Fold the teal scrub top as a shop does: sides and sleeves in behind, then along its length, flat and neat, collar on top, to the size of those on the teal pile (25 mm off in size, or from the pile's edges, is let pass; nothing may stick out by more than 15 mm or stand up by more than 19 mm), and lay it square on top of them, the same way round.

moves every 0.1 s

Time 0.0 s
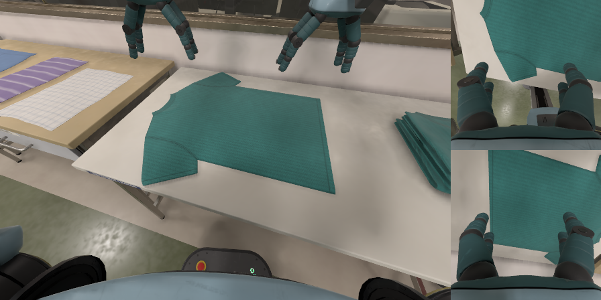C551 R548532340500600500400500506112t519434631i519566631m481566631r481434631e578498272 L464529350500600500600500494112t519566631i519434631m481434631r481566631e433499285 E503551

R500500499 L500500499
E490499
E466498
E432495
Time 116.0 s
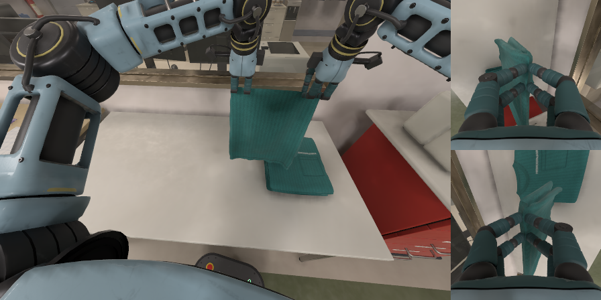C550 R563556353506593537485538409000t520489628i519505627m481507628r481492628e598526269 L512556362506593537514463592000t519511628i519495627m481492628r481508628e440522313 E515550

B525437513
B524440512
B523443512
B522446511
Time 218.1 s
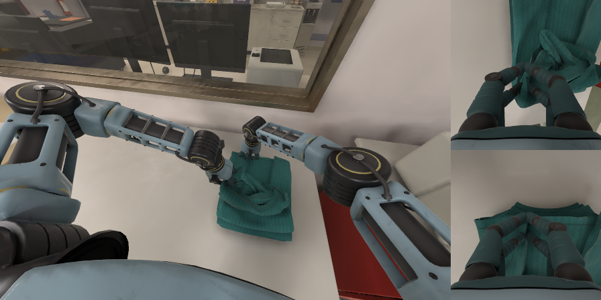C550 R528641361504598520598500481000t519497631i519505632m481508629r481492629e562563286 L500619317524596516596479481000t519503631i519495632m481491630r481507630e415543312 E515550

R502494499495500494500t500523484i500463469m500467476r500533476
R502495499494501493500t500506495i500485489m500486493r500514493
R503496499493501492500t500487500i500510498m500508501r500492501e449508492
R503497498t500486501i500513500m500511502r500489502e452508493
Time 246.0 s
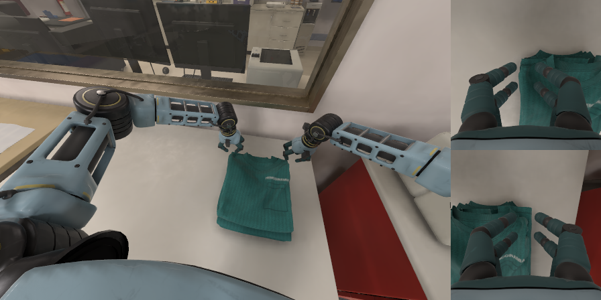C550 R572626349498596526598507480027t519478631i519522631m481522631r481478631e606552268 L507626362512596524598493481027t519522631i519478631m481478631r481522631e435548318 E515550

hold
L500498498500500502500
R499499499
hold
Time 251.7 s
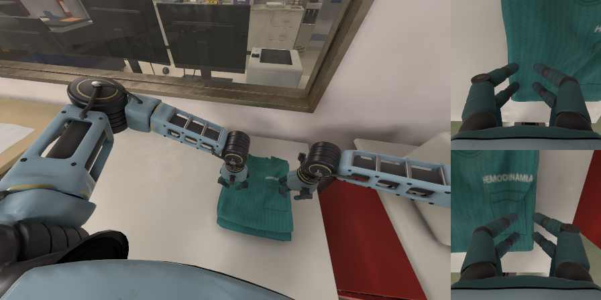C550 R559626309502600508598500480021t519480631i519518630m481518630r481481630e614548258 L508626319501600509598501481021t519519631i519481630m481482631r481519631e436544318 E515550

R499509539495500501500t500501500i500501501m500501501 L524508534495500500500m500499500r500501500
R499514537496500501500 L523512533496500500500i500498501
R499518528496500501500 L519517526496500500500i500499500
R498522518 L513520517497500500500
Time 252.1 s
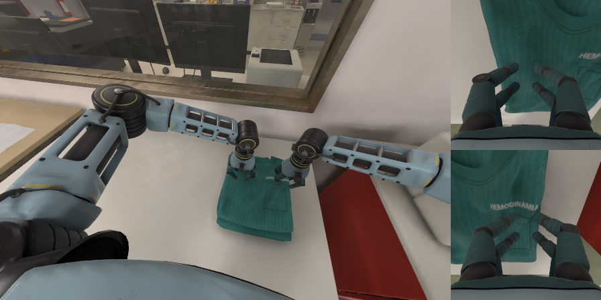C550 R559630321500600502598500480022t519481631i519519631m481519631r481481631e608551266 L516629329500600503598500480022t519519631i519481631m481481631r481519631e444549318 E515550

R498524509498500500500 L507523509498500500500
R498525503 L503525504499500500500
R499523501 L501523501
R499520500 L501520500
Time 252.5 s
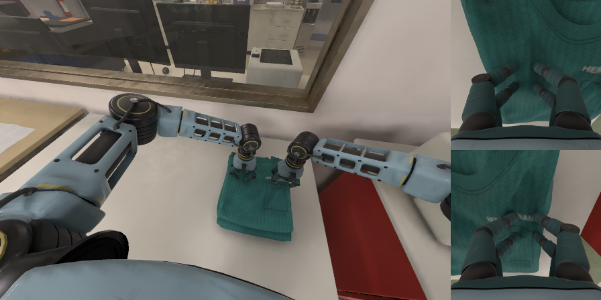C550 R558638324500600500598500480022t519481631i519519631m481519631r481481631e604555269 L518637332500600500598500480022t519519632i519481631m481481631r481519631e448554318 E515550

R500516499 L500516500
R500512499 L499512499
R500508499 L499507499500500500500
Rt500499500 L499504499r500500501
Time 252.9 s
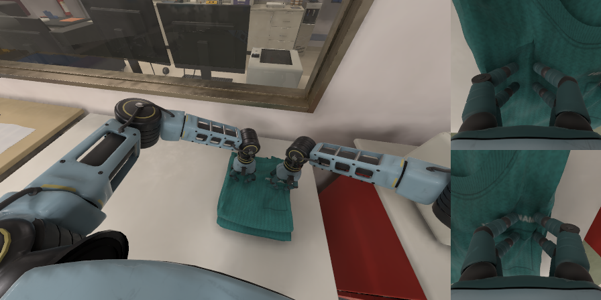C550 R558642324500600500598500480021t519482631i519519631m481519631r481481631e603558270 L518641332500600500598500480021t519519631i519481631m481481631r481519630e449556318 E515550

Lt500501499
Rr500499500 Lm500499501
Lr500501501
Li500499501
Rt500498501
Ri500500499m500500499 Lt500500501
Rr500499501 Lr500502501
Li500498500
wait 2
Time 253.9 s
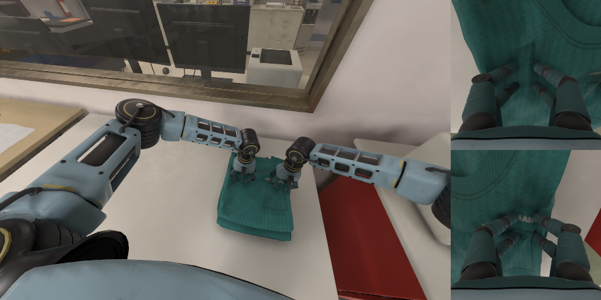C550 R558643324500600500598500480022t519481631i519519631m481519631r481481631e604558270 L518641332500600500598500480022t519519631i519481631m481481631r481519631e449557318 E515550

Rm500500501 Lm500499500r500502501
Ri500500501
Lt500501500
hold
Rt500498501m500501501
Lr500503500
hold
Lm500498500
hold
Rm500501500r500499500 Lm500498501r500502501
hold
Lm500499501
Li500498501
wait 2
Rt500498500 Li500499501m500500499
Lr500501501
Rm500500499
hold
Lm500500501
Rm500501500
Li500499500m500501501
Rm500501501
hold
Li500498500
hold
Rt500498501 Lt499500500
Lm500500499
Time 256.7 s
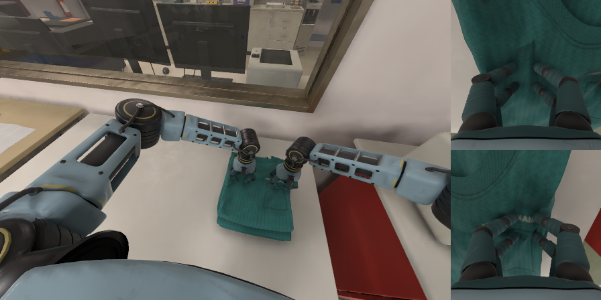C550 R558643324500600500598500480022t519481631i519519631m481519631r481481631e604558270 L518641332500600500598500480022t518519631i519481631m481481631r481519631e449556318 E515550

hold
Li500499500r500502500
hold
Lt501500500
Lr500501500
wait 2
R499503499i500501500m500500501 L499504499
R499505499 L499505499m500500501
L499505499t500500501r500501501
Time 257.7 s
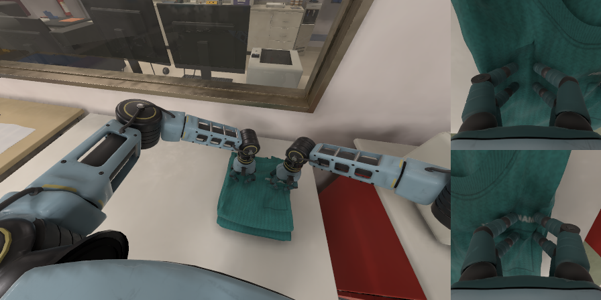C550 R558643324500600500598500480022t519481631i519519631m481519631r481481631e604558270 L518642332500600500598500480022t519519631i519481631m481481631r481519631e449557319 E515550

Rr500500501
R499500499 L499499500
R499493499e500495501 L499494500r500502501
R499482499e502488500 L499483499t500501500
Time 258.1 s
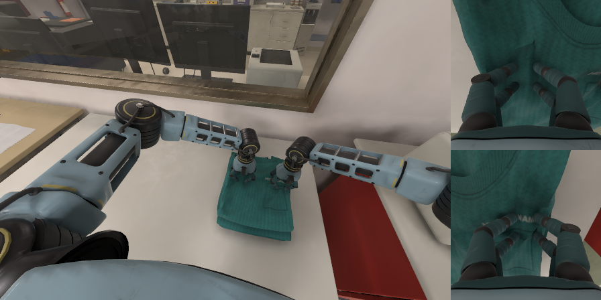C550 R558642324500600500598500480022t519481631i519519631m481519632r481481632e603557270 L518641332500600500598500480022t519519632i519481631m481481632r481519631e449556318 E515550

R500470498500500500500r500499500 L498473498501500500500
R504461494504500499500i500499500 L492464496504500499500i500499501
R508460489508500499500t500501500m500500499r500500499e511486491 L484462494508500498500r500500501e477472501
R510466484510500498500e522482477 L478467491510500498500i500501500r500499500e481479500
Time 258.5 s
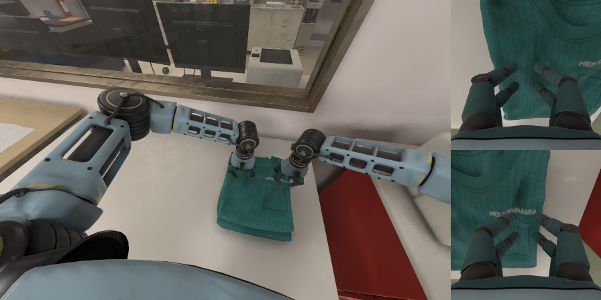C550 R560630322501600505598500480023t519480632i519519631m481519631r481481631e607551266 L515630331501600506598500480024t519520632i519480632m481481632r481520632e444550318 E515550

R510475483511500498500t500502499 L476475490511500498500e473476498
R508485487 L481485492r500499499
R504493492504500499500 L489492495504500499500
Ri500501500
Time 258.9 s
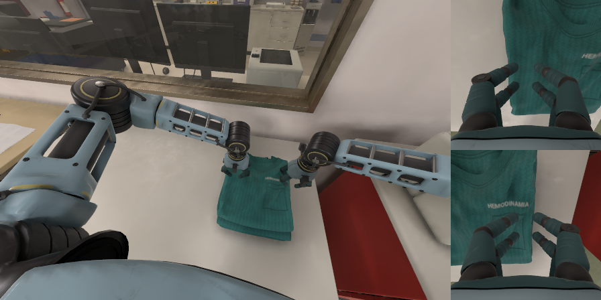C550 R562625319503599513598500480021t519481631i519519631m481519631r481481631e613547260 L510625330503599514598500480023t519520632i519481631m481481632r481519631e437544318 E515550

R500499499
hold
hold
R500500509 L500500509
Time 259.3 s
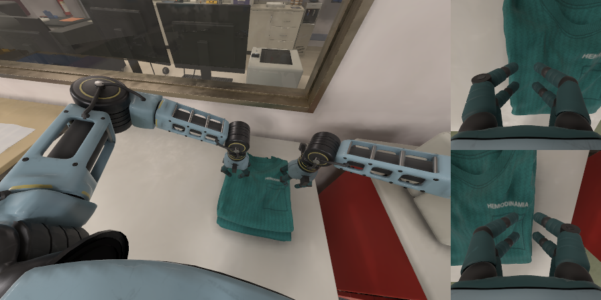C550 R562625319503599514598500480022t519481631i519519631m481519631r481481631e613547260 L510625329503599514598500480023t519520632i519481631m481481632r481519631e436544318 E515550

R502500521 L501500521
R504501534 L501501534
R505501540 L502501541
R504501540 L502501541
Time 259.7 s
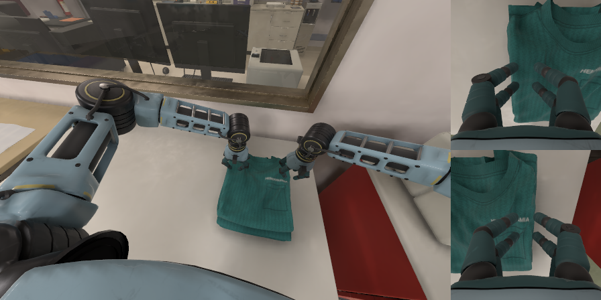C550 R564626329503599513598500480022t519481631i519519631m481519631r481481631e609548264 L510626340503599513598500480023t519520632i519481631m481481632r481519631e438545318 E515550

R504500535 L502500536
R502499524 L501500524
hold
hold
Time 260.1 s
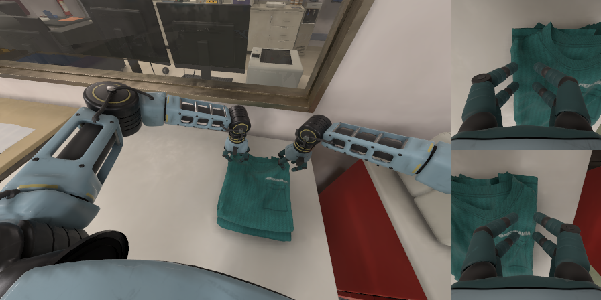C550 R565626337503599513598500480022t519481631i519519631m481519631r481481631e605549268 L511626348503599513598500480023t519520632i519481631m481481632r481519631e440547318 E515550

hold
L499499499
hold
R501500502501500500500t500499500 L499500502501500500500
R503501506503500500500 L498501507503500500500
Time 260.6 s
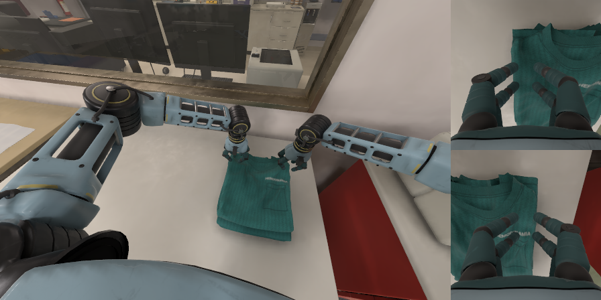C550 R565626337503599514598500480022t519481631i519519631m481519631r481481631e605549269 L511626348503599514598500480023t519520632i519481631m481481632r481519631e440547318 E515550

R505502512505500499500m500501500r500499500 L497502513505500499500i500499500m500499499r500501500
R508503516507500498500 L495503519507500498500
R509503519509500498500t500499500i500501500 L494503522509500498500t500501500r500502500
R509504520509500498500m500501500r500499500 L494504524509500498500t500501499i500499500m500499500r500501500
